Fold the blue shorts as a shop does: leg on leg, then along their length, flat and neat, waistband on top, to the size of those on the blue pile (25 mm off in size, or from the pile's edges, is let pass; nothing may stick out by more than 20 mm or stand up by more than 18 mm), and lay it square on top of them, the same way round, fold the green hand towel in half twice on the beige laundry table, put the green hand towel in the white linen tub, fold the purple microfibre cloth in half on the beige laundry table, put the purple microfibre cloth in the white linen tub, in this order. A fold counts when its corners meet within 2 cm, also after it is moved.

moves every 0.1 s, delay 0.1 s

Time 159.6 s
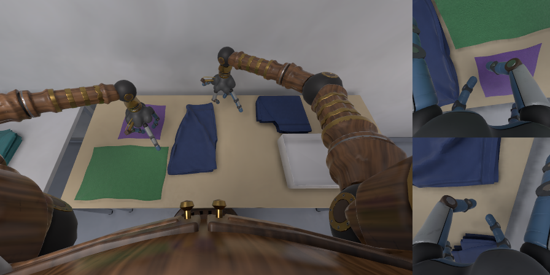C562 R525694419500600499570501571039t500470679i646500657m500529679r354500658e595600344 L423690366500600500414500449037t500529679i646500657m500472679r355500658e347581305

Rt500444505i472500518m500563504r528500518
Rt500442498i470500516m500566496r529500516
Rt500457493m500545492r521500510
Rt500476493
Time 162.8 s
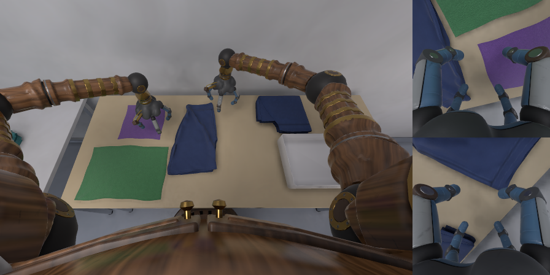C562 R526695417500600499527501596115t500427679i561500679m500562679r437500679e597598344 L432693378500600499407500463117t500574679i563500679m500437679r435500679e357583317

R501500498500487500500t500512500i488500500m500488500r512500500 L509501511500504500500t500488500i488500500m500512500r512500500
R501500498501486500500t500512500i488500500m500488500r513500500 L509501512500504500500t500488500i487500500m500512500r513500500
R501500498501486500500t500512500i488500500m500488500r513500500e497496503 L509501512501504500500t500488500i487500500m500512500r513500500
R501500499500486501500t500512500i488500500m500487500r513500500 L509502512501504500500t500488500i487500500m500513500r513500500
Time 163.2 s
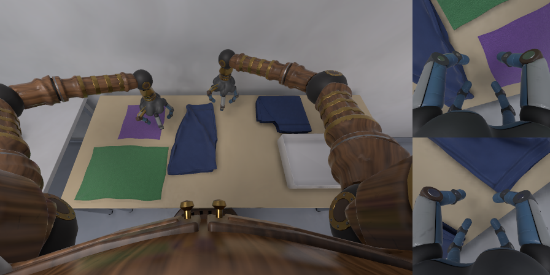C562 R526695416500600500505500600086t500442679i547500679m500547679r452500679e597598344 L436694384500600499405500469087t500559679i548500679m500452679r450500679e361584321

R501500499500486501500t500512500i489500500m500488500r512500500 L509502511500504500500t500488500i487500500m500512500r513500500
R501501498500486500500t500512500i495500500m500494500r506500500 L509501512500504500500t500488500i494500500m500506500r506500500e515501514
R501501498500486500500t500512500i496500500m500496500r505500500 L510501512501504500500t500488500i495500499m500505499r506500499
R500501499500485500500t500502500i498500499m500497499r503500499 L510501512501505500500t500494500m500502499r503500499
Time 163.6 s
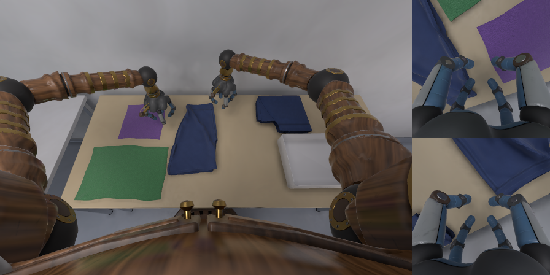C562 R526695416500600500483500599058t500458679i536500679m500536679r464500679e598597344 L440695390500600499403500475060t500543679i536500679m500464679r463500679e366584326

R500501499500485500500t500506497i486500495m500487495r514500495 L510502512501505500500t500494497i487500495m500513495r514500495
R500500499500485500500t500503500i499500500m500499500r501500500 L510502512500504500500t500498500i499500500m500501500r502500500
R501500499500486500500r497500501e494497503 L509501512500504500500t500497499i497500499m500502499r503500499
R500501499500486500500t500502501 L509501512501504500500t500489496i487500494m500513494r513500494
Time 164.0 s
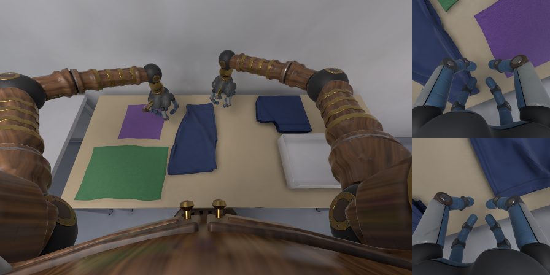C562 R526696416500600499461501592046t500464678i530500677m500530678r471500678e597597344 L444696396500600499402500482047t500536678i530500677m500470677r470500677e372585330

R500501499500485500500t500504498i494500497m500494497r506500497 L510502512501504500500t500498501i504500502m500497502r496500502
R500501500500485500500t500502500i501500500m500501500r499500500 L509502512500505500500t500498500i497500499m500504499r504500499
R500501501500486500500 L509501512500505501500t500504503i510500504m500490504r490500504
R500501501500486500500 L509501512501504501500
